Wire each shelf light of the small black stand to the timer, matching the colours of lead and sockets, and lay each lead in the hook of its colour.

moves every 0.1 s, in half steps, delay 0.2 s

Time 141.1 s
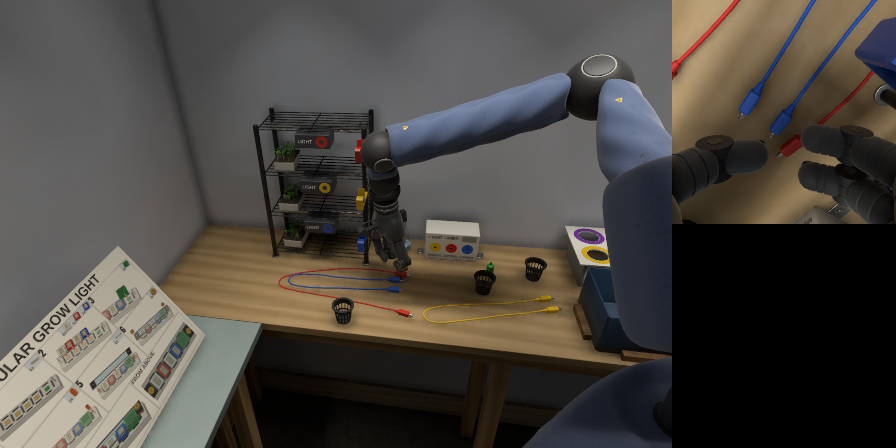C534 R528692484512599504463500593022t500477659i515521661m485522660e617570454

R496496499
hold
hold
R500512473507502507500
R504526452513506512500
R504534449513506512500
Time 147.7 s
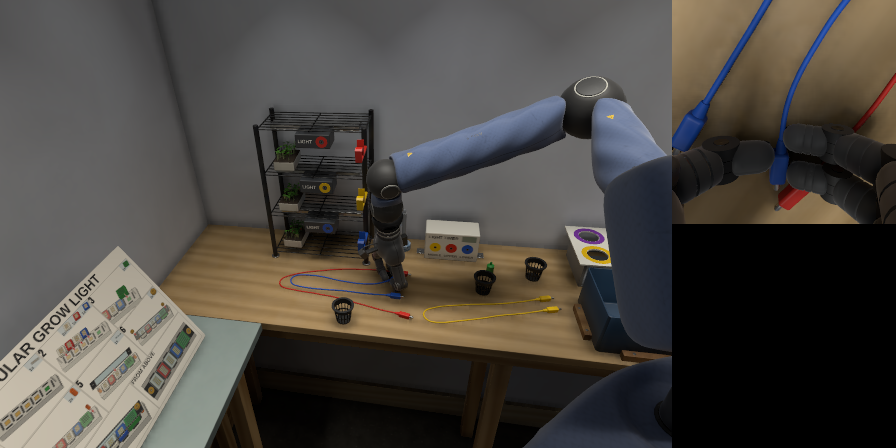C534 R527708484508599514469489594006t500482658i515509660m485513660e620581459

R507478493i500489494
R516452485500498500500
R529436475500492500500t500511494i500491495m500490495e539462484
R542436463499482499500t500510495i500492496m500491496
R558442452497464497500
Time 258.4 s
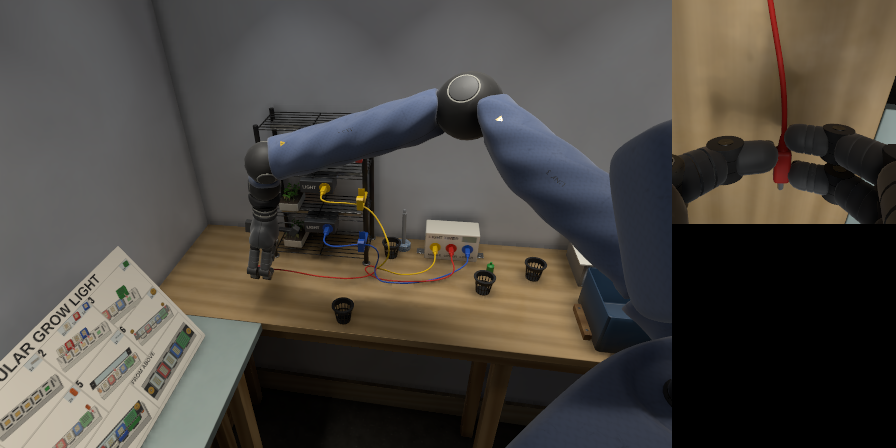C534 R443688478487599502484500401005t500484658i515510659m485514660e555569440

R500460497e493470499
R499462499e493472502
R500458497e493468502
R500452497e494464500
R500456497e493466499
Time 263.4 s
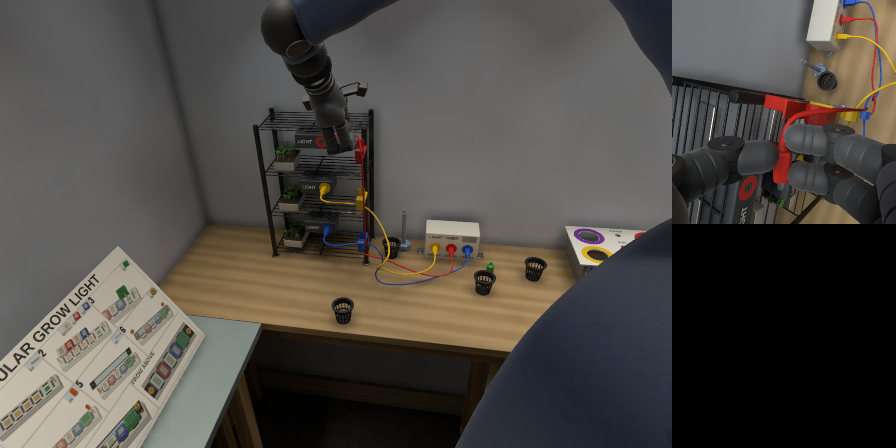C534 R500603489526581552497555417005t500484658i515509660m485514660e573485416

R491540498
R497540497t500512493i500490495m500489495
R497534497502500504500t500511494i500491496m500490495e495520517
R488520492499506518500e525512526
R478506488496514534500e552510538
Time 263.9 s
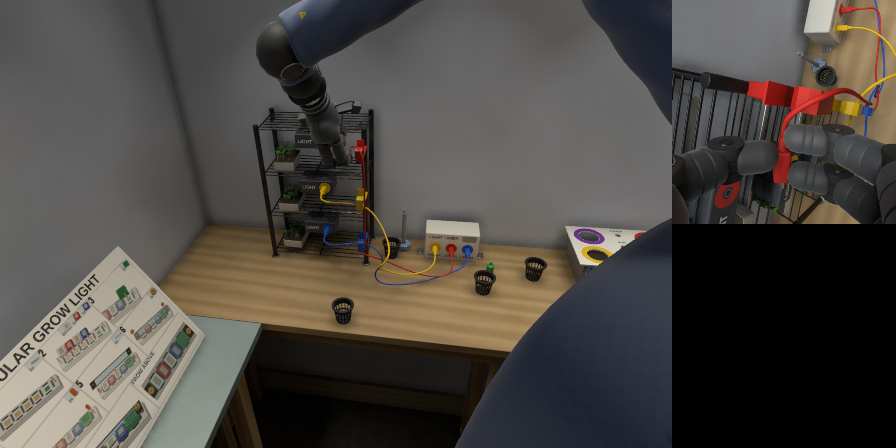C534 R497612490527581553497556417005t500484659i515509659m485514660e568491419

R474496490494522538500t500512493
R473494491491530533500t500513492i500490495m500488494
R473494491490540523500t500515491i500488493m500487493
R471494490488548516500e469532513
R473494491486552512500t500514492i500489494e450520492
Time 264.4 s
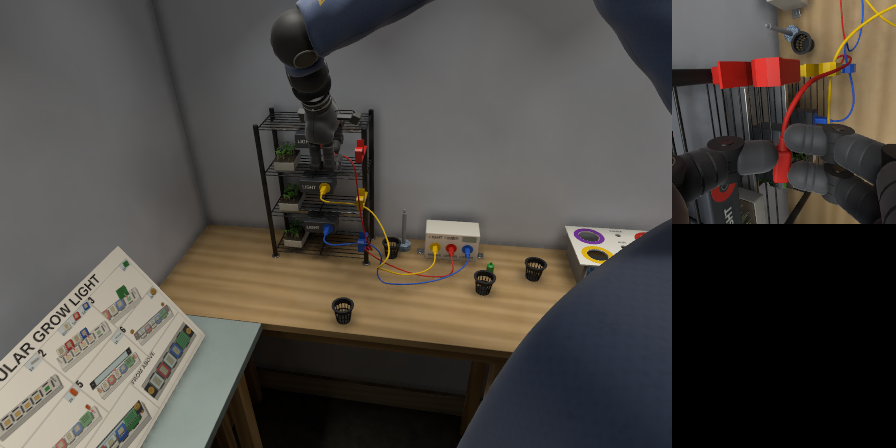C534 R491614488514588545467547418005t500484659i515509660m485514660e577494426

R474494493486554512500t500515491e447518489
R480494495488554510500i500488494e453522495
R483494498491554510500i500488493e454522493
R485494502493554510500e459526497
R485496502495554512500e462522497
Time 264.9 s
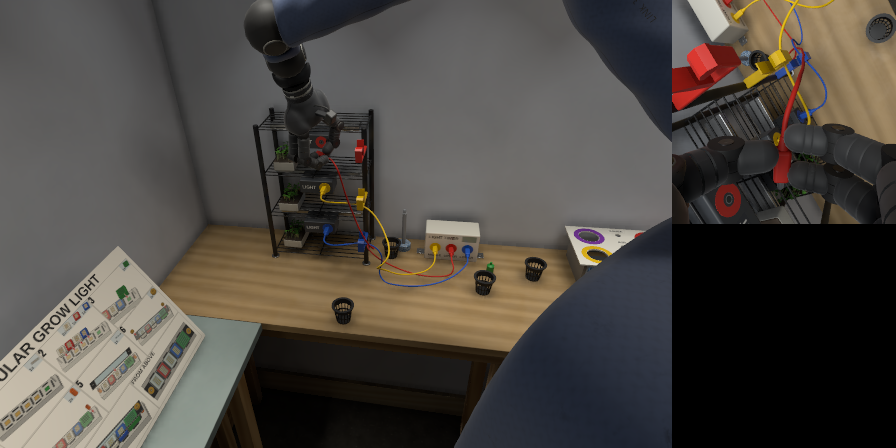C534 R485614487522594525424532443005t500484659i515509660m485514660e565499425

R486496503496554510500e465522497
R486496503498554509500e469526501
R486498503500556508500e472524501
R487498505500556508500e479524505
R490496505499554510500e483524509
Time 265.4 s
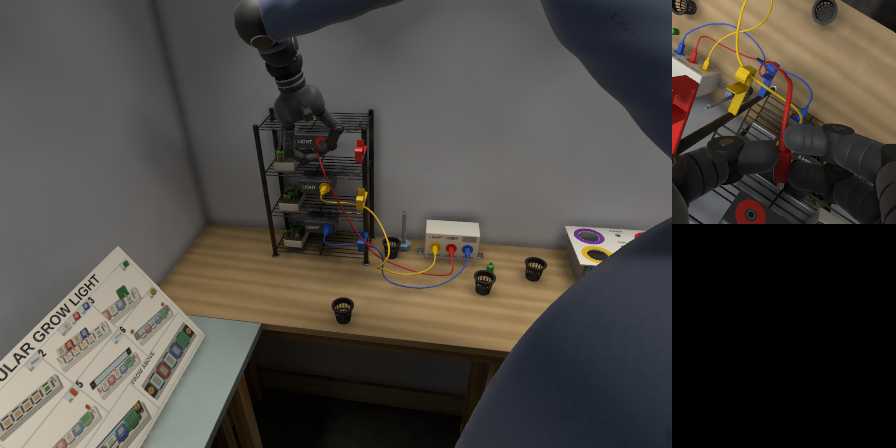C534 R482613488522597511404523486005t500484659i515509660m485514660e558503425

R490496505499550510500e486520506
R493498502500534506500e487514502
hold
Rt500514492i500489494
Rt500511494i500491496m500490495
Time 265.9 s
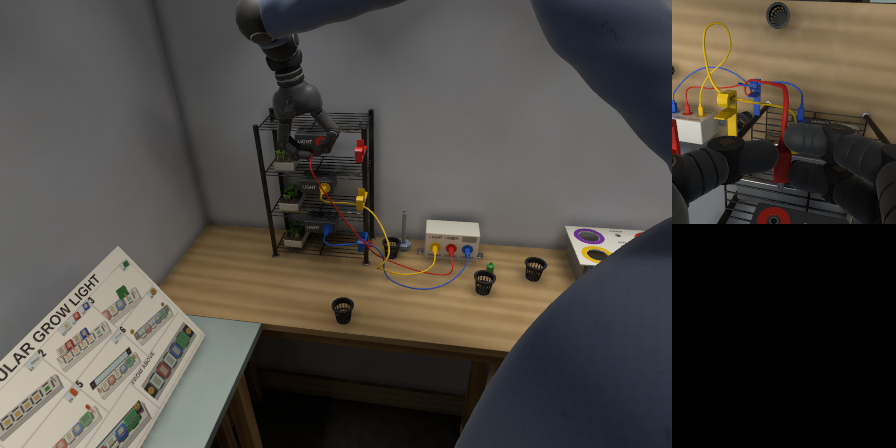C534 R480613490519598503404517520005t500484659i515509660m485514660e557505425

R501496496500496500500
R507490487498476493500
R513484477497454489500
R513480468495442485500t500512493i500491495m500489495
R517478470495440485500t500514492i500489494m500488494e473466450
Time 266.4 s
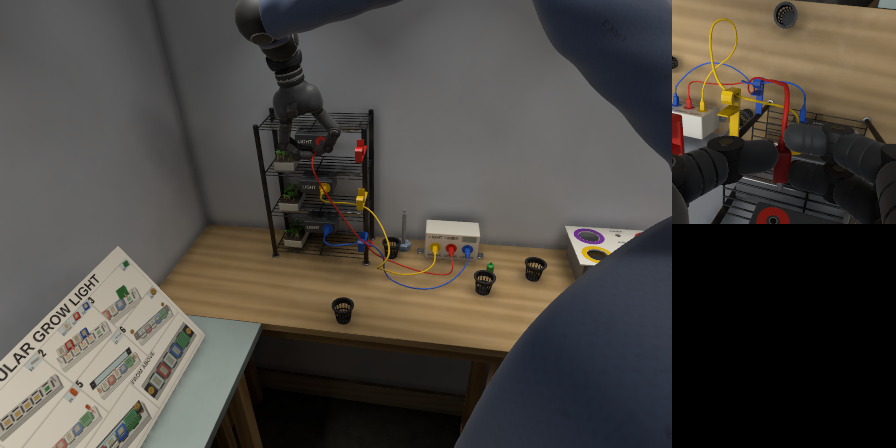C534 R481613488521598505403520509005t500484659i515509660m485514661e557504424

R517480472496440483500t500515491i500488493m500487493
R520480472499442483500m500486493
R522482474501442482500t500516491e497472470
R524480474504442481500e506472476
R527482476505442483500e519470482
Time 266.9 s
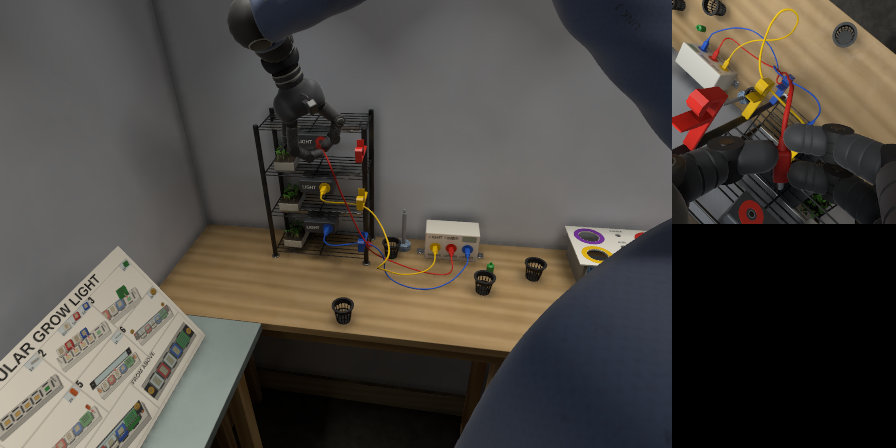C534 R486608482529594516416533458005t500484659i515509660m485514661e553493412

R527482476506442481500e523470483
R532480477509442481500
R532480477509442481500t500514491m500487493e536464482
R533482479511446483500t500515491e544472494
R533484485511448483500t500516490i500487493m500486492e542472493
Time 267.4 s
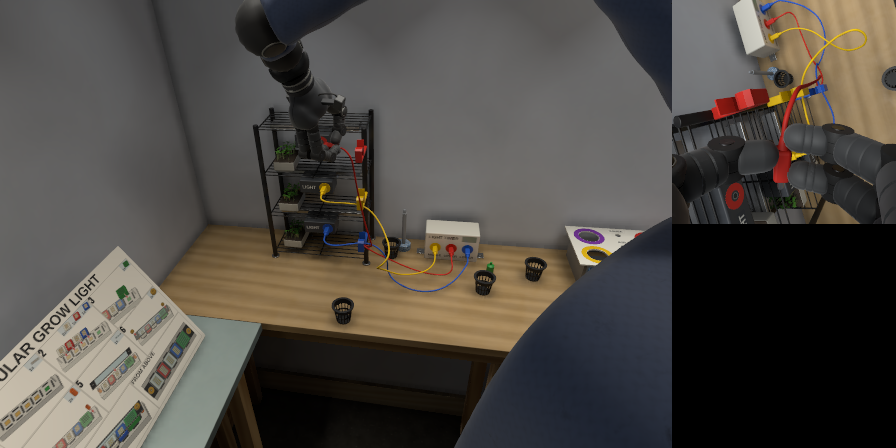C534 R493603477530588538455548425004t500484659i515509660m485514661e560483405

R536488506505458483500
R535490524501470484500
R524496541500482489500e519512526
R512500549500490492500e515528546
R498502552498496496500t500513492i500490494m500489494e500534544
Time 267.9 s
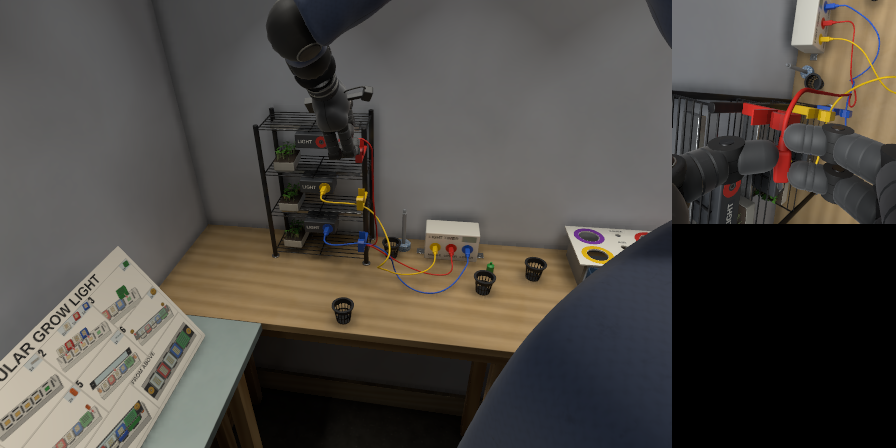C534 R502600479526581552493556417004t500484659i515509660m485514661e570475403

R488500549t500512493i500491495
R488500525
R494496503i500490495
R500494494i500491495
hold
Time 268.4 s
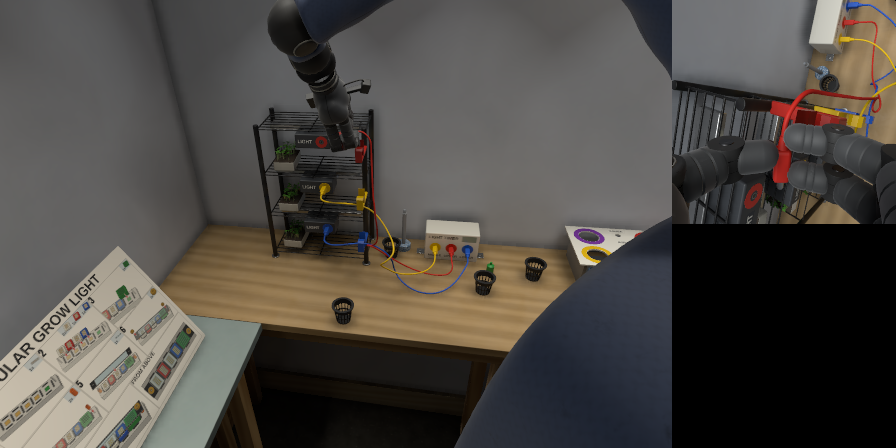C534 R502601490526581552497555416005t500484659i515509660m485514661e571481410

Rm500490495
hold
R496500499
R480502501503498500500
R468506506503496500500
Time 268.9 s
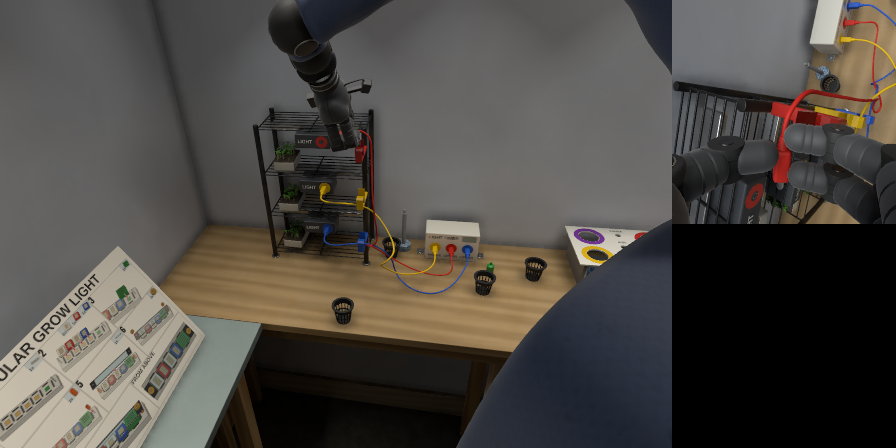C534 R502601490526581552497555416005t500484659i515509660m485514661e571481410

R472520504
R486532501501498499500
R494540497
R498538496501500501500
R500536494502500504500
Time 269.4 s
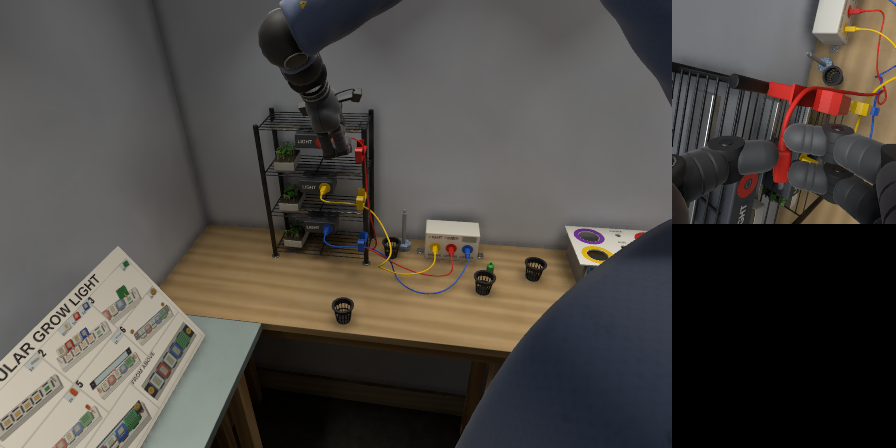C534 R497607492526580554499556417005t500484659i515509660m485514661e567485412

R500532494502500507500e504514520
R500518494
R500506494500500503500
hold
hold
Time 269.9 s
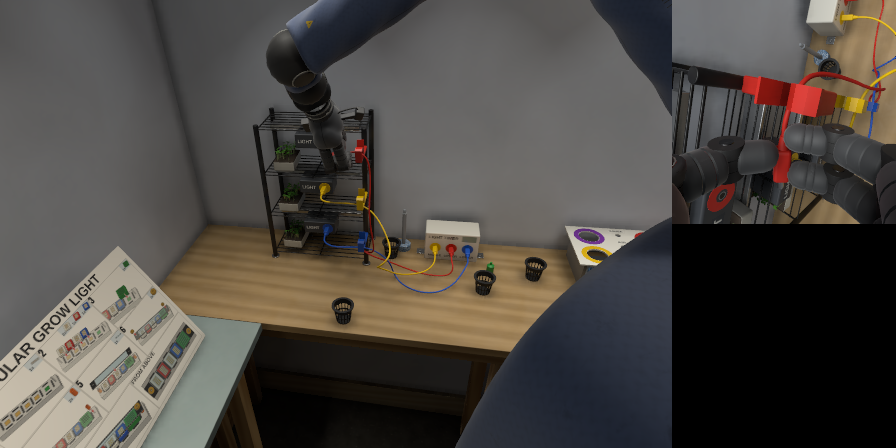C534 R497615491523581555497557418005t500484659i515509660m485514661e566488415

R485496489498508517500e530514530
R474494484494518533500e565530563
R473492486492530536500i500490495m500489494e556536563
R475492488488538530500t500514492i500489494m500488493
R471494487487544520500t500515490i500488493m500487492e482526516
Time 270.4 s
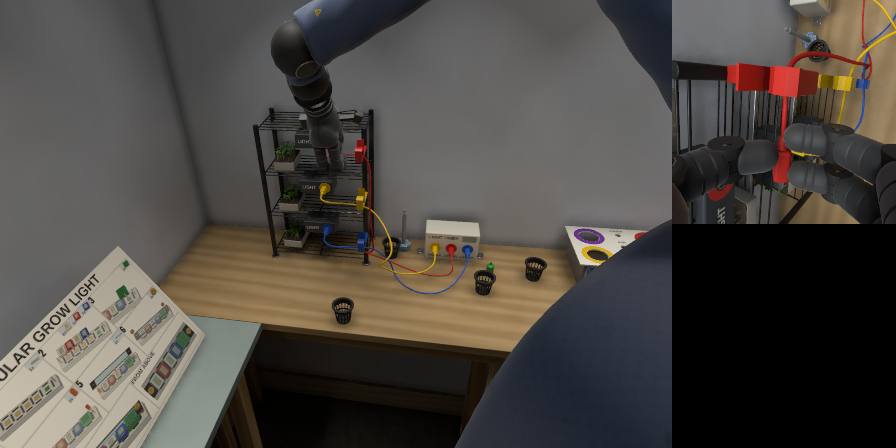C534 R493614489515585551482553417005t500484659i515509660m485514661e573490421

R470494488485548513500t500516490i500487493m500486492e456526503
R470494488486550509500e451532503
R476494494488552510500t500513492i500490494m500489494e456536509
R482494499489554512500t500512493i500491495e456530503
R486496501491554510500e454522493
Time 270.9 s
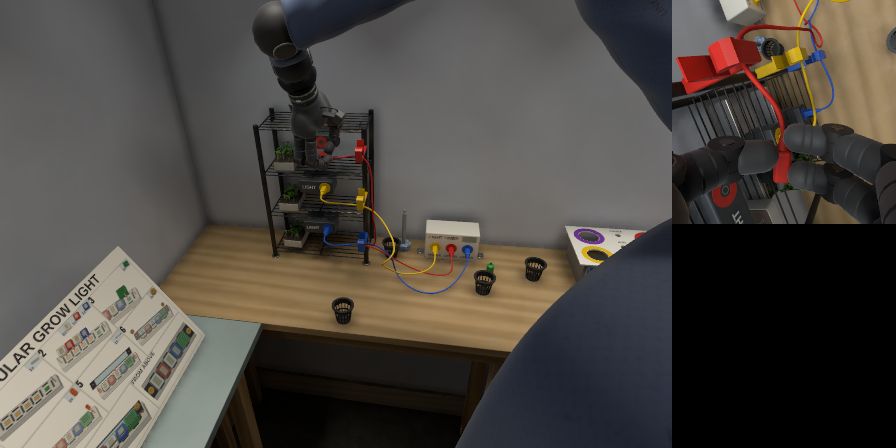C534 R487614487519592534441538429004t500484659i515509660m485514661e570496425

R484496499493552510500e454520491
R482494499496554510500e460526499
R485494502498554509500e465522497
R487498505499554507500e467524500
R487498505500554508500e473526502
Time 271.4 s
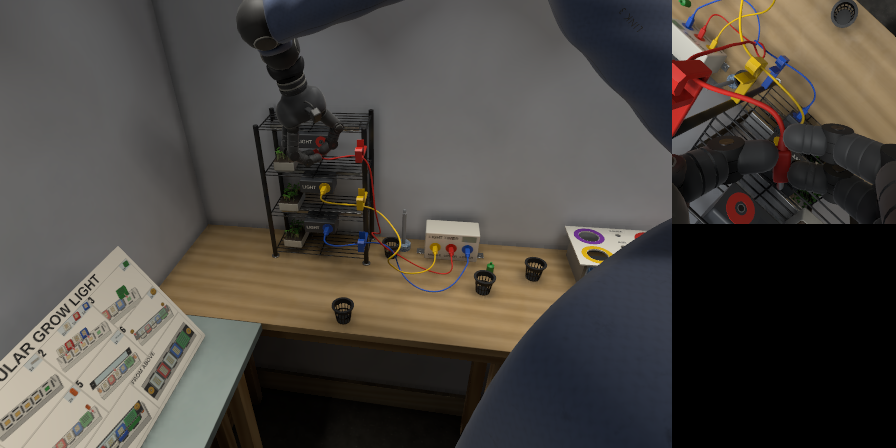C534 R483613487522596517411527464005t500484659i515509660m485514661e562501424

R489498506500554508500e476524502
R490496505499554510500e482524508
R489494503500552508500m500490495e488524510
R493496502500532506500e490518507
R497498497500512503500
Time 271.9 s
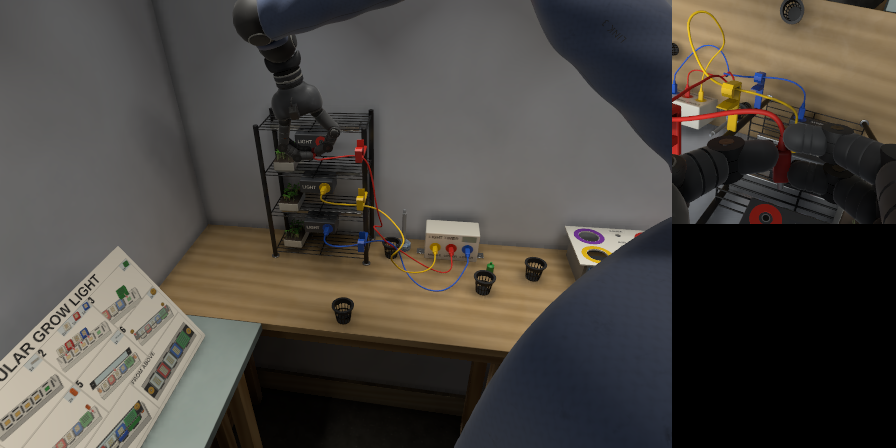C534 R480613490519598505403519515005t500484659i515509660m485514661e557506425

hold
hold
hold
hold
R496500496
hold
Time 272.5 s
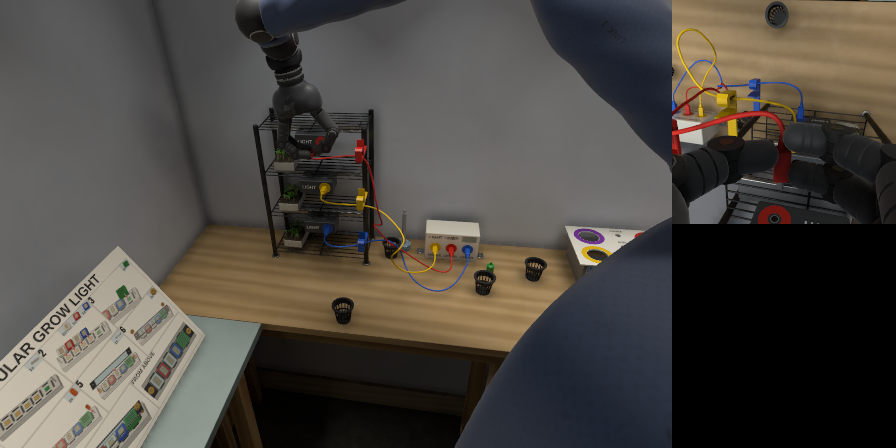C534 R480613490518598504404517520005t500484659i515509660m485514661e557506426

hold
hold
R505498513t500514492i500490495m500488494
R511500529t500516490i500488493m500486492
R514502535500502500500t500517489i500487493m500485492
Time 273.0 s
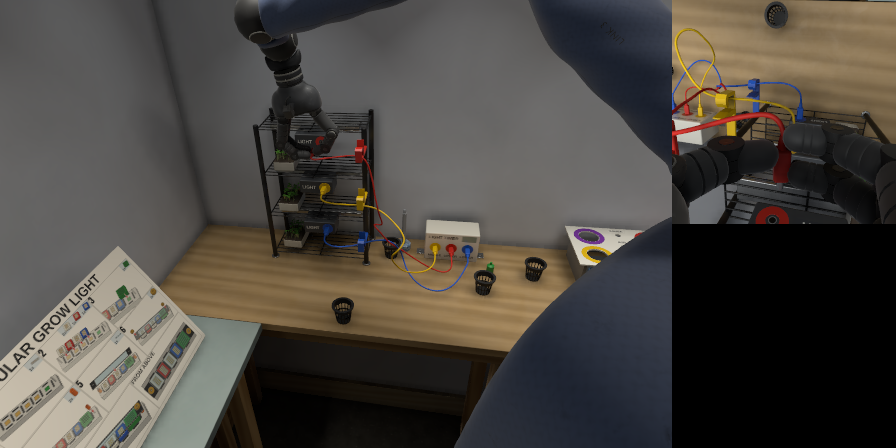C534 R479613490518598504404517520005t500484659i515509660m485514661e557506426

R513500531
R508498524
R505496515
R502496513
R502494513
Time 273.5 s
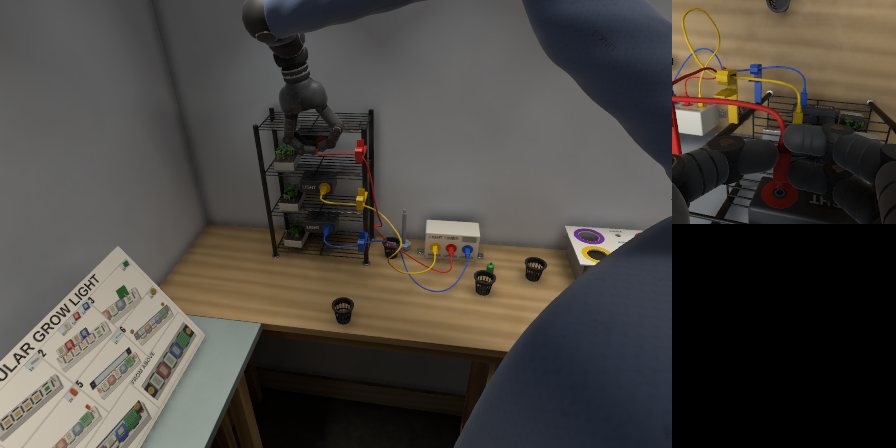C534 R482614498518598503404517521004t500484659i515509660m485514661e556509427

R503494514501500499500t500518488i500486492m500484491
R504494517t500520487i500485491m500483490
R503496514t500522485i500483490m500481489
Rt500523484i500482489m500480488
hold
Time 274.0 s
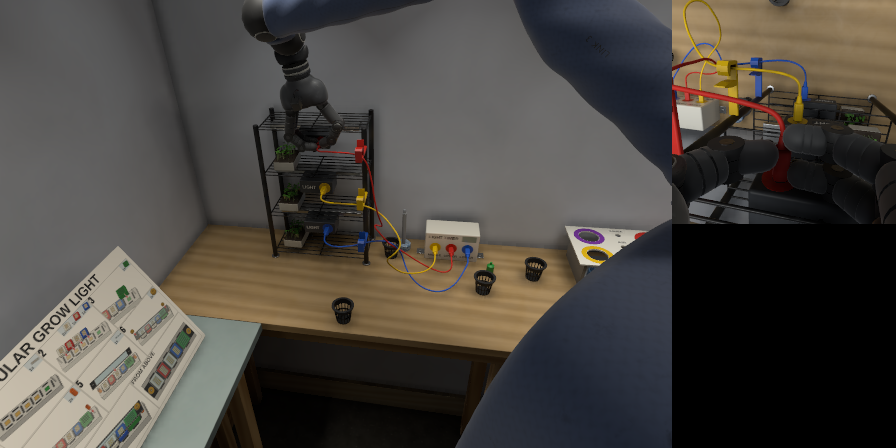C534 R483613501519598503404518521004t500484659i515508660m485513661e554511427

hold
R501496501
R501496499m500481488
R500496497t500517488i500489493m500487491
Rt500503496i500503498m500499496
R501496499t500494500i500512500m500507499
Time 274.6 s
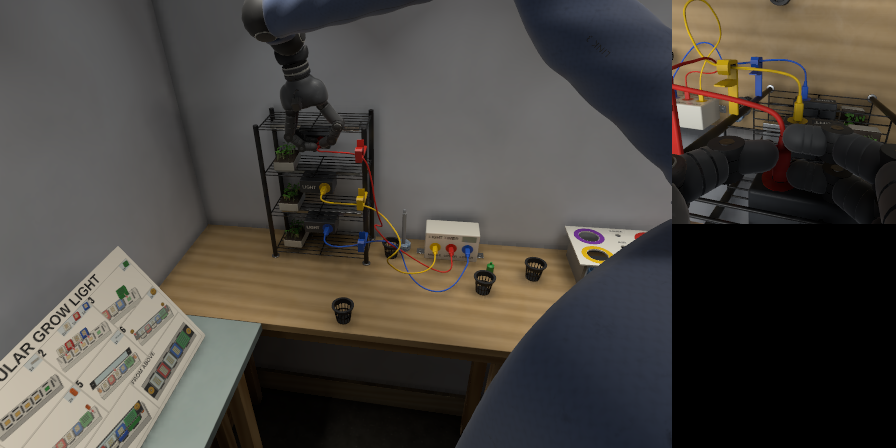C534 R483613501519598504404518521004t500484659i515508660m485513661e554510427

Rt500492500i500514501m500508499
Rt500492501i500512502m500508500
Rt500496500i500505501m500508500
Rt500499499i500501500
Rm500505501
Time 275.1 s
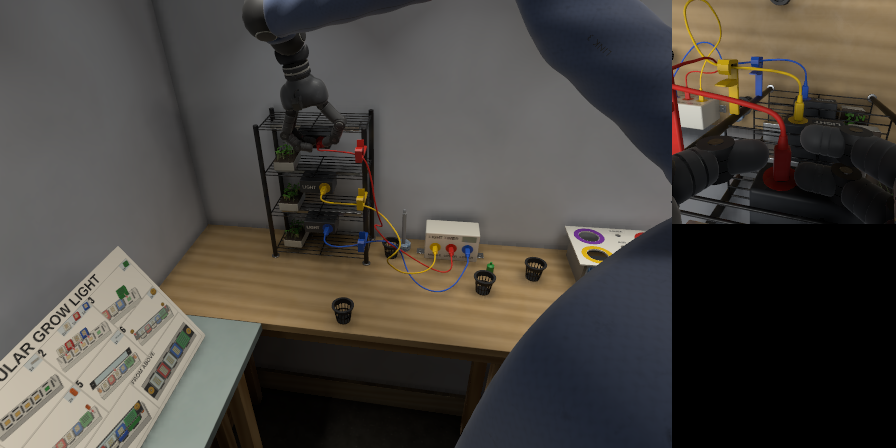C534 R483613501519598504404518520022t500476659i515522660m485520659e554510427

Rt500501500
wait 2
R494476486m500502501
R487458469t500495500i500504500m500507501e485482475
R486458438t500487501i500513501m500514501e499468475
R488472413t500484507i500521513m500519513e515464481
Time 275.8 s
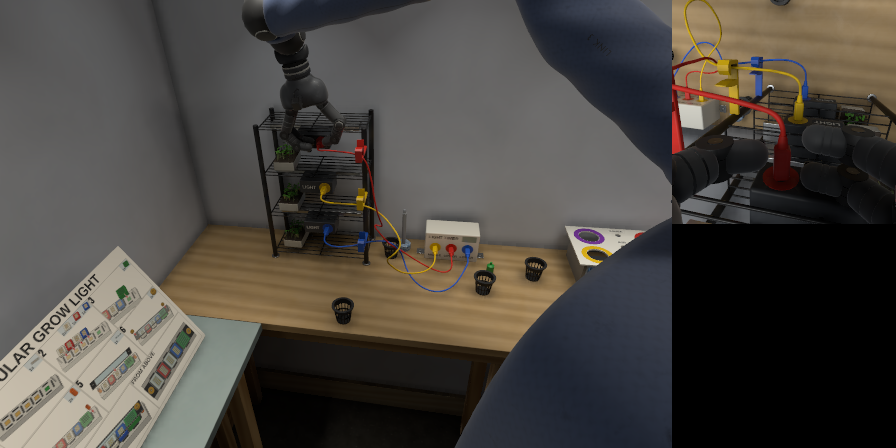C534 R483612501519598504404518521024t500477659i515522660m485524660e554510426

R489484400t500477517i500525517m500522517e519458477
R492490397t500473516i500521513m500518513e519460477
R496496395t500471510i500520506m500519506e524470486
R499498395t500472503i500527502m500527502e530478497
R506502399t500472499i500529501m500529501e533482503
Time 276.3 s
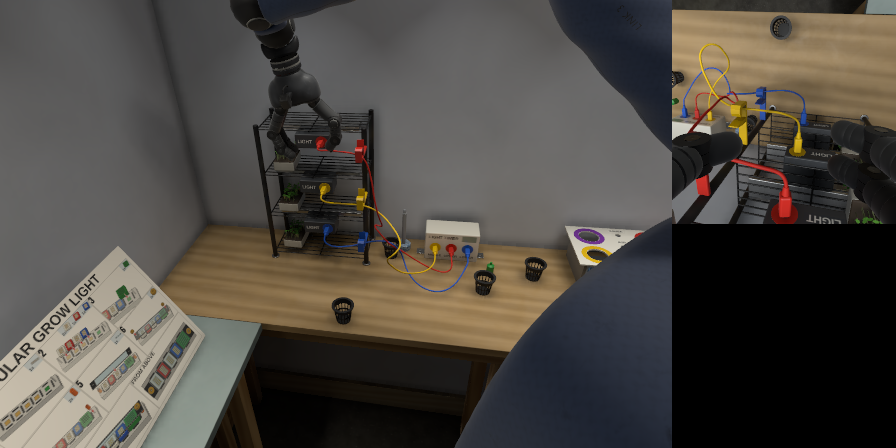C534 R479605478519598505404518521084t500446676i515552676m485552677e561495419

R514504402t500476499i500522501m500522501e534484507
R520506402t500484499i500513501m500513500e534488507
R519504409t500492500i500510500m500509500e528482499
R512504440e511488494
Rt500501500i500503499
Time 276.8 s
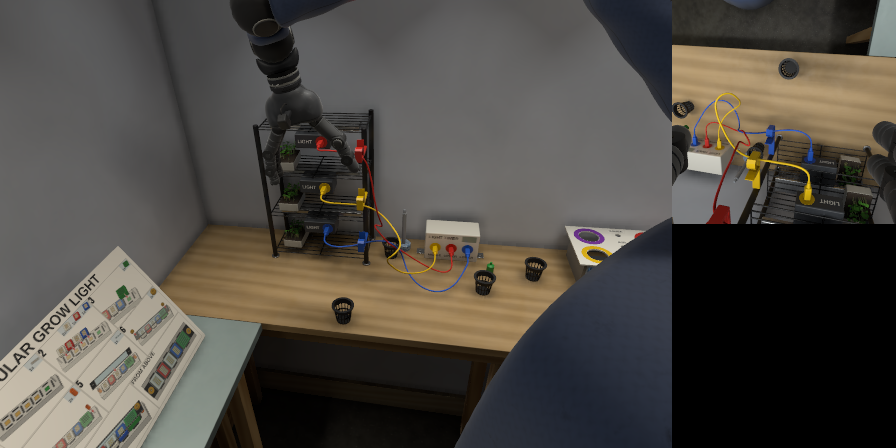C534 R482606455519598505404517521152t500409677i515585679m485585679e569490419

hold
hold
hold
hold
R501494496
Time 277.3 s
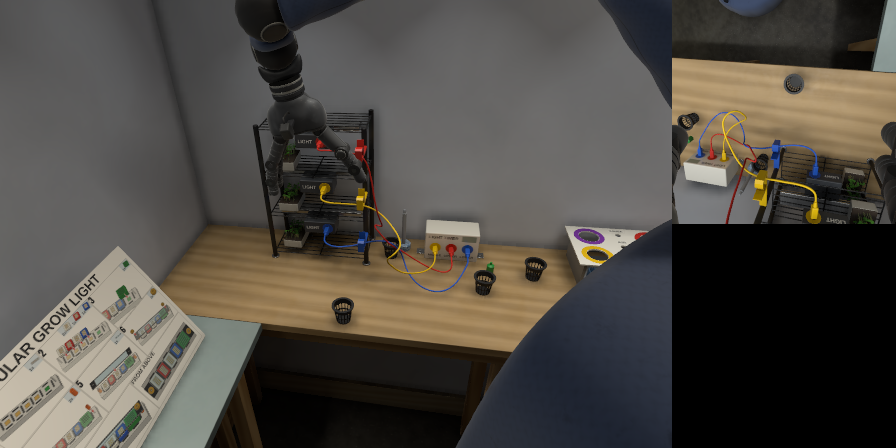C534 R483607448519598504404518521152t500409677i515590678m485591678e571488418

hold
hold
hold
hold
R498498496
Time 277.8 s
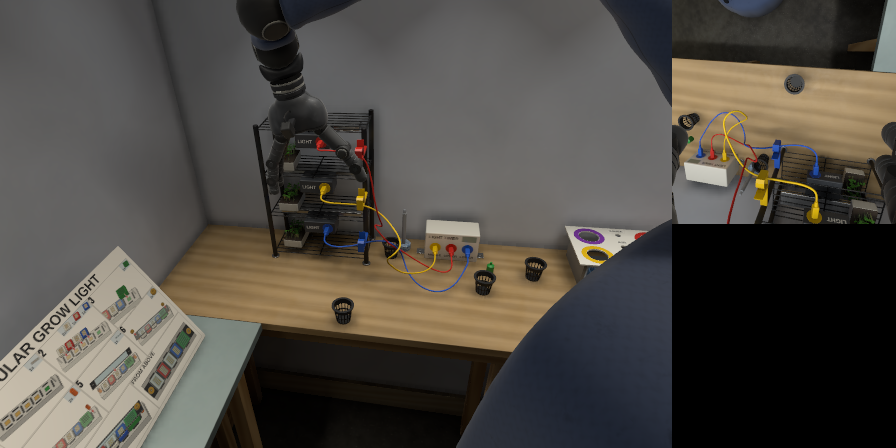C534 R484607448519598504404517521152t500409677i515590678m485591678e572488418

hold
hold
hold
hold
hold
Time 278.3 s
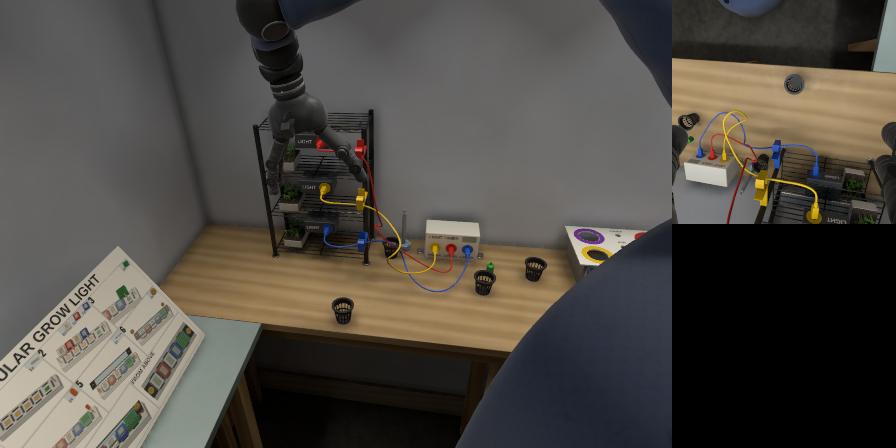C534 R483607448519598504404518521152t500409677i515590678m485591678e572488418

hold
hold
hold
hold
hold
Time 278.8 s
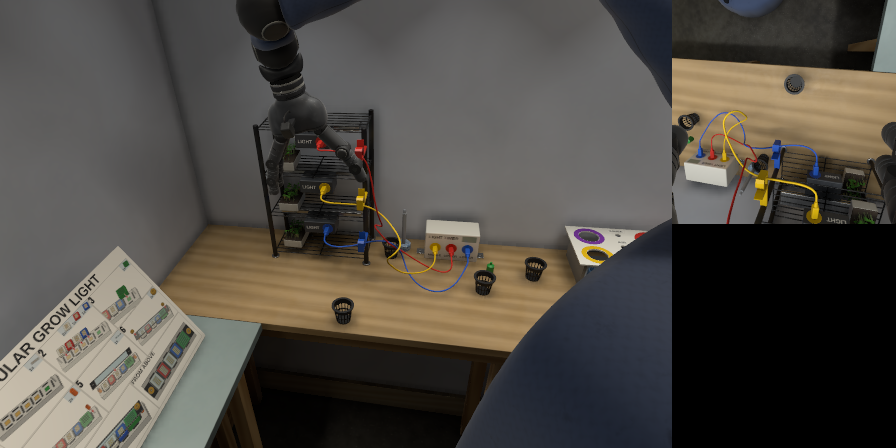C534 R483607448519598504404518521152t500409677i515590678m485591678e572488418

done
